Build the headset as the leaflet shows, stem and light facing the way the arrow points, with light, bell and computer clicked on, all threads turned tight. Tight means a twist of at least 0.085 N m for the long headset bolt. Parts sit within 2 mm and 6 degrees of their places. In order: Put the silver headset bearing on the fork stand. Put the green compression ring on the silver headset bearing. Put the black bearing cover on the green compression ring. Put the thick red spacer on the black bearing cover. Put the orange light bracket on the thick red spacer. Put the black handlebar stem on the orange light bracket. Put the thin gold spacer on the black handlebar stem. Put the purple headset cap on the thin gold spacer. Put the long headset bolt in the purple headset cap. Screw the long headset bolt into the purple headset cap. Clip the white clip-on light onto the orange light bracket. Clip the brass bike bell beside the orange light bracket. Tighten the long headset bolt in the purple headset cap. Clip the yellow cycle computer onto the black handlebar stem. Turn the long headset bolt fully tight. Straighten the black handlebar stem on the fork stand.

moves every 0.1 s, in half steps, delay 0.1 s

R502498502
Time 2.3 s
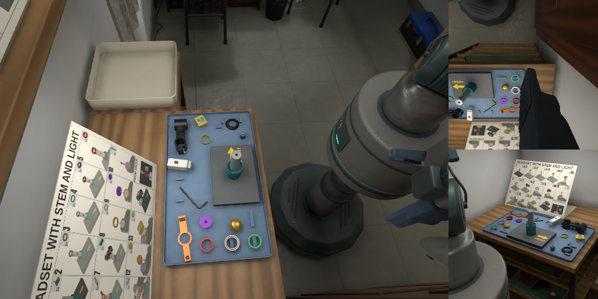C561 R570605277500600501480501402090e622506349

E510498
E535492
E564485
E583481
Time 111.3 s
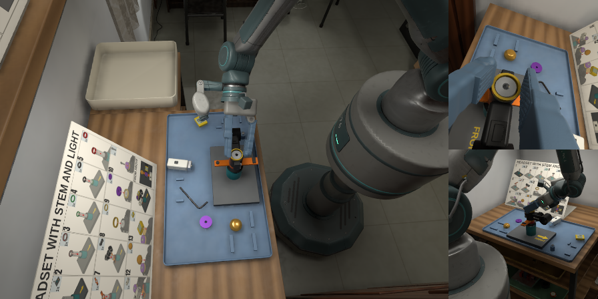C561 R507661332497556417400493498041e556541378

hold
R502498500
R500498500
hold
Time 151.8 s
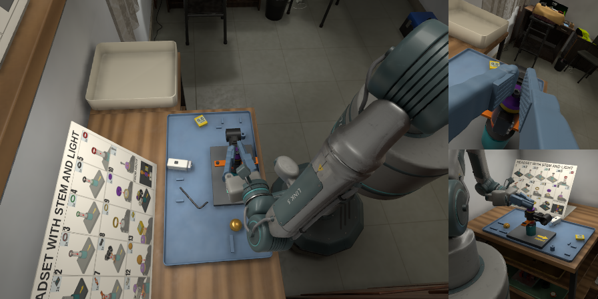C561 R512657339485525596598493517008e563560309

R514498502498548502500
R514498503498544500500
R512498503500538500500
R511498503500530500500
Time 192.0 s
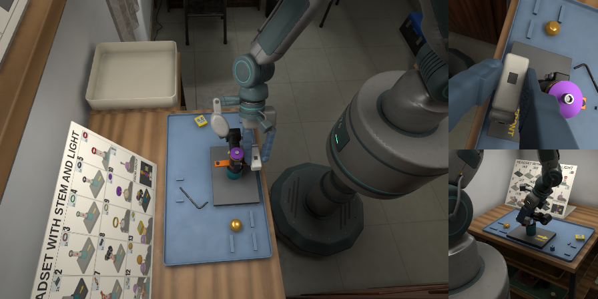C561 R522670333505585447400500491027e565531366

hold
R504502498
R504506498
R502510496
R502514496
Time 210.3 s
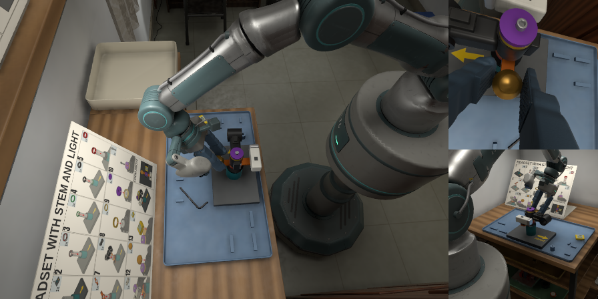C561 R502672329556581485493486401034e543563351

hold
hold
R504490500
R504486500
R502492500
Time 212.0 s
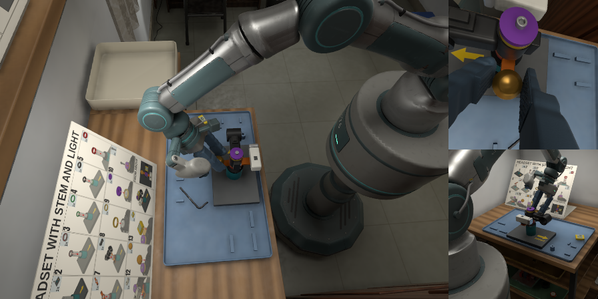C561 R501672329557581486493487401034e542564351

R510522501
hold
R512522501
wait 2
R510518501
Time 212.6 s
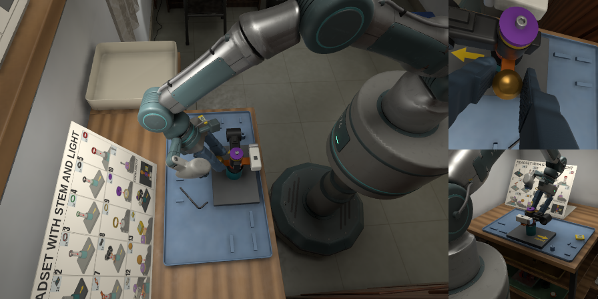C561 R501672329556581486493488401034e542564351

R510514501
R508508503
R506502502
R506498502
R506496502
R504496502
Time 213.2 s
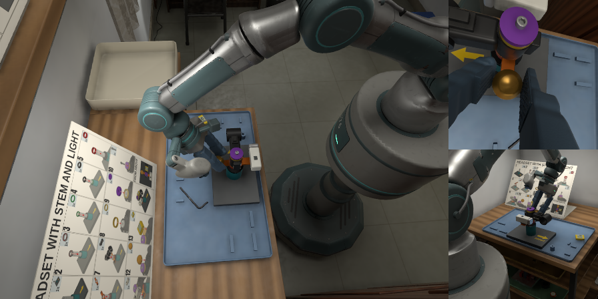C561 R501672329556581485493487401034e543563351

R504496502
R504496502
hold
hold
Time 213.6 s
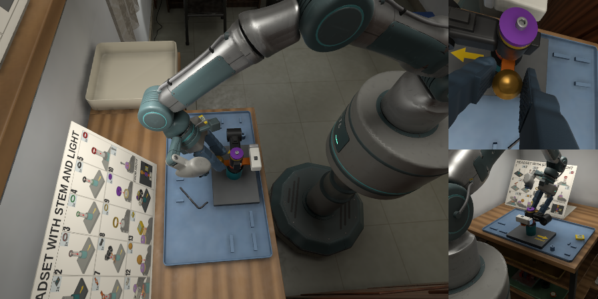C561 R502672329556581485493486401034e543563351

hold
R504496502
hold
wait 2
R504494502
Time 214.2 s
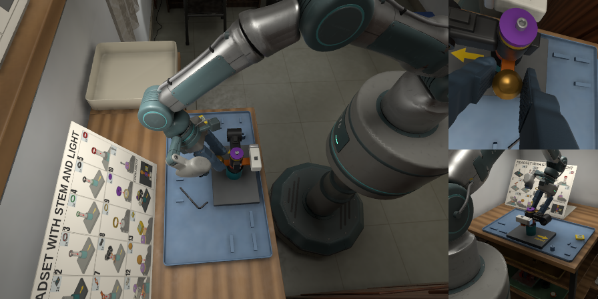C561 R502672329556581485493486401034e543563351

hold
hold
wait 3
R504494500
hold
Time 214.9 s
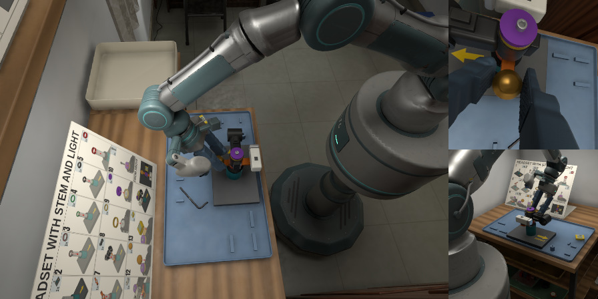C561 R502672329556581485493486401034e543563351

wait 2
R502498502
hold
R504500502
hold
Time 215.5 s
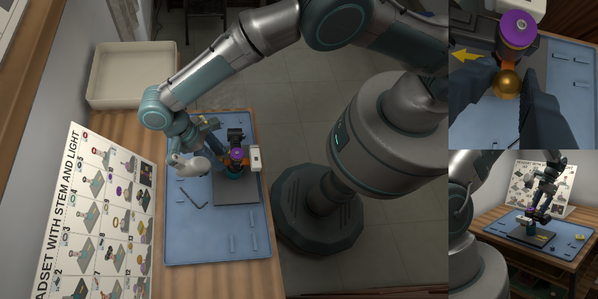C561 R502672329557581485493487401034e543563351

R504500500
hold
hold
R504502502
hold
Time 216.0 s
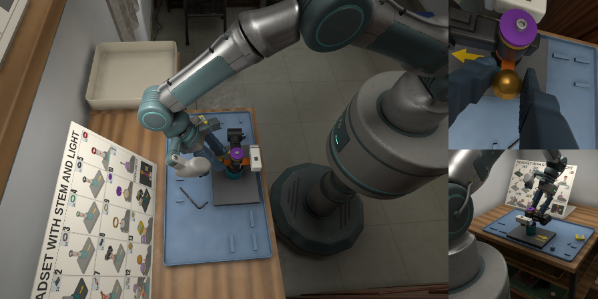C561 R502672329557581485493487401034e543564351

R506506500
R506508500
R508508501
R508508501
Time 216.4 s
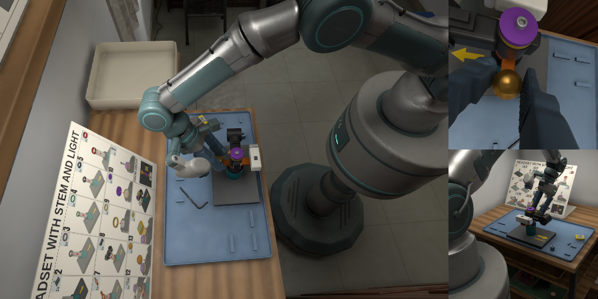C561 R501672329557581486493487401034e543564351

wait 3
R508506503
R508504503
R506500502
hold
R506498502
R506496502
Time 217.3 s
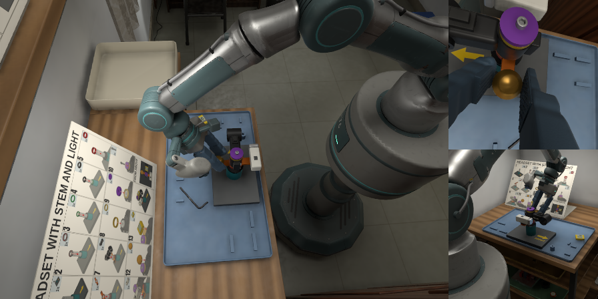C561 R501672329556581485493487401034e543564351

R506494502
hold
hold
hold
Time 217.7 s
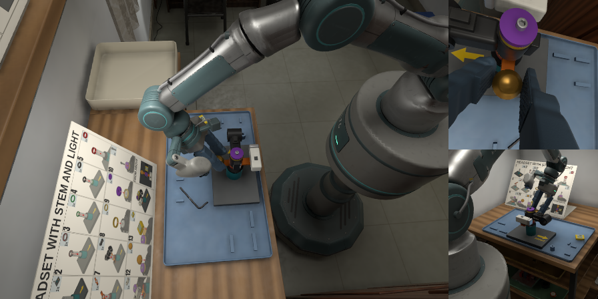C561 R502672329556581485493487401034e543563351

hold
R504494502
hold
R504492502
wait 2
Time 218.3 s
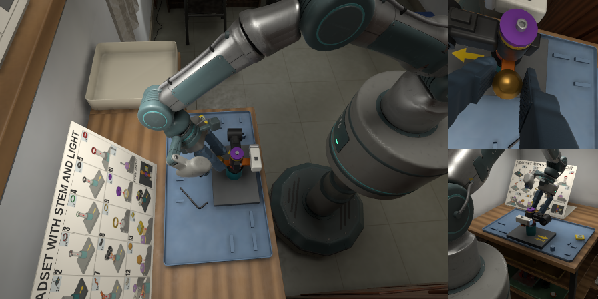C561 R502671329556581485493486401034e543563351

hold
hold
R504494500
hold
hold
R504492500
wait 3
R504494502
R504496502
R504498502
R504500502
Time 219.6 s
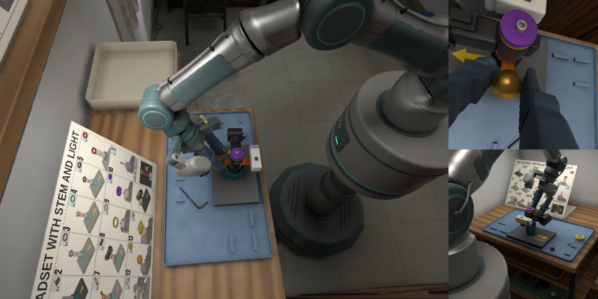C561 R502671329556581485493487401034e543563351

hold
hold
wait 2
R504504502
R504506500
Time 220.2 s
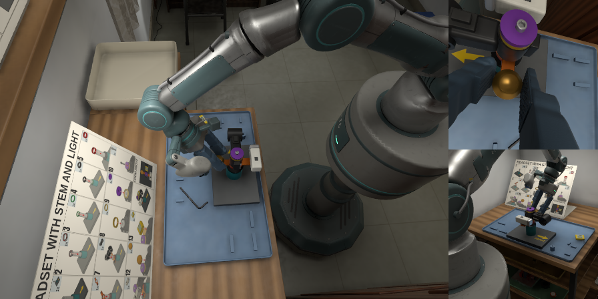C561 R502671329557581485493487401034e543563351

R506508500
R508508501
hold
hold
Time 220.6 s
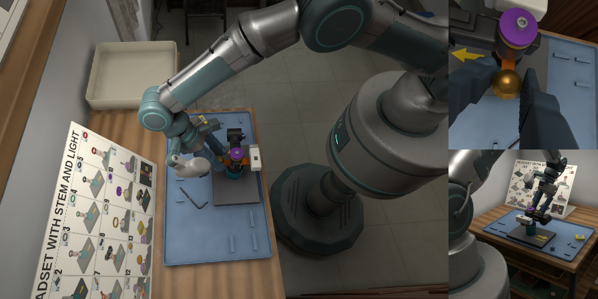C561 R501672329557581486493487401034e543564351

R506502502
R506500502
R506498502
R506496502
hold
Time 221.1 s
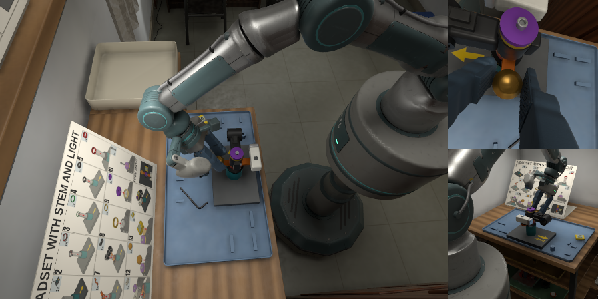C561 R502672329556581485493487401034e543563351

R504496502
R504496502
hold
hold
R504496502500500500510
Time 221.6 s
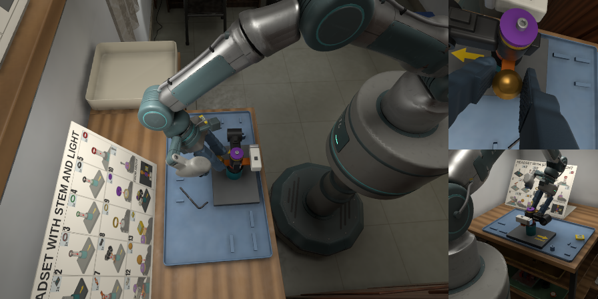C561 R502672329556581485493486401034e543563351

R504496502500500500507
hold
hold
R502498500
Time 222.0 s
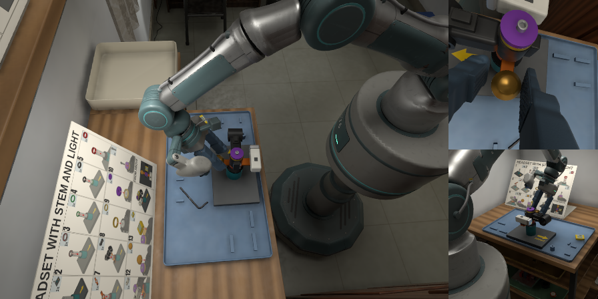C561 R502672330556581485493487401041e543563351

R502496498
hold
hold
hold
R504480500
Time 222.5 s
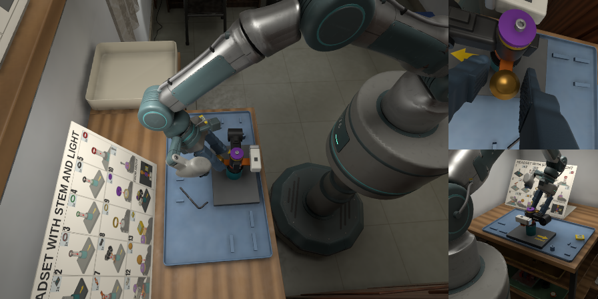C561 R502672329556581485493487401041e543563351

R504464502500496500500
R508452505500480494500
R511454507503460488474
R513462506504444482500
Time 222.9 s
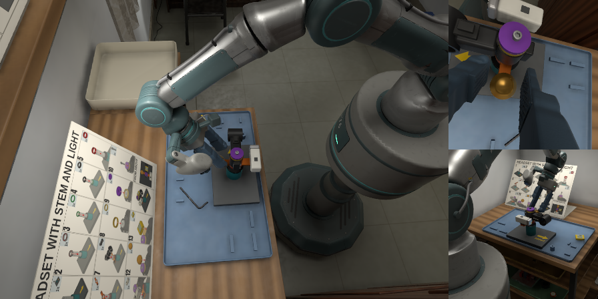C561 R503663330561579494507487401041e544562349

R516470510507436479500
R517476512509434480500
R515478514511434481500
R516480515514434483500
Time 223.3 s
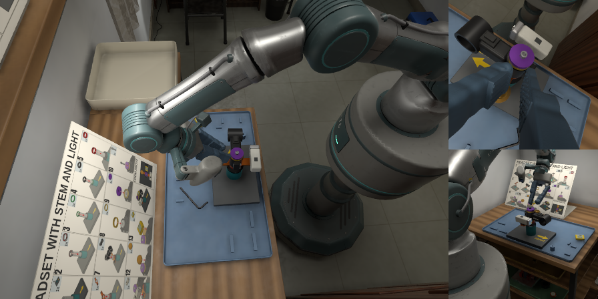C561 R505659331566571524544489411015e544568338

R515480516516434485500
R513480515518432487500
R513480515519432489500
R512482514520434490500
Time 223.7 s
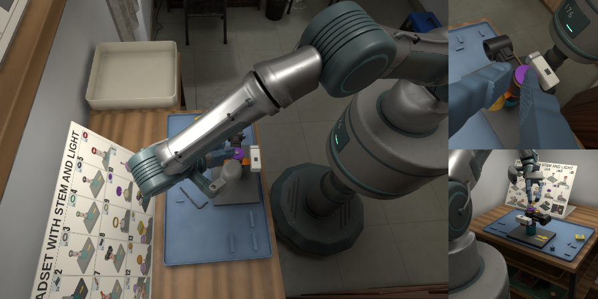C561 R507655334553559561580490441015e549565326

R512482515521434492500
R512486516522434495500
R513486515522434499500
R513488513522434502500
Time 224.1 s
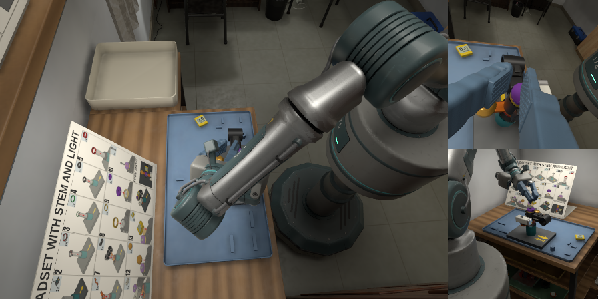C561 R509652337519546587598491483015e559557317

R513492514522434503500
R512502512521434507500
R507510510519438508500
R505518506512456506500
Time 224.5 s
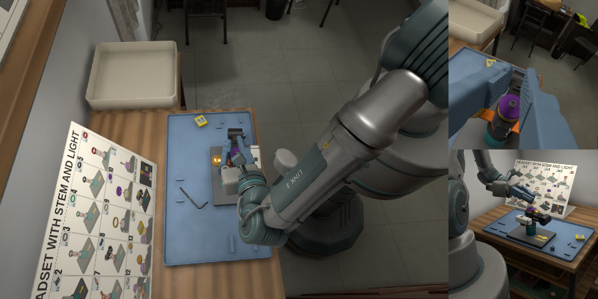C561 R511652339473531591595494530015e569550311

R501520504507476502500
R500512502504490502500
R501502502
R504498502500500500500
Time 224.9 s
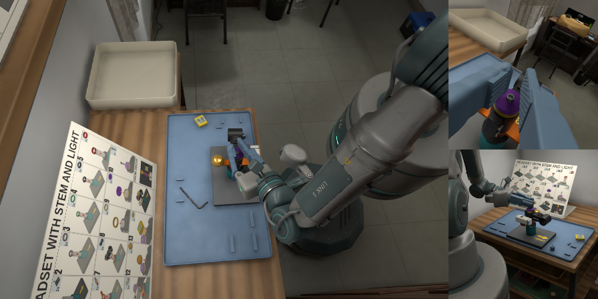C561 R511655340457525587589494546015e569551309

hold
hold
R502502501
R500508500
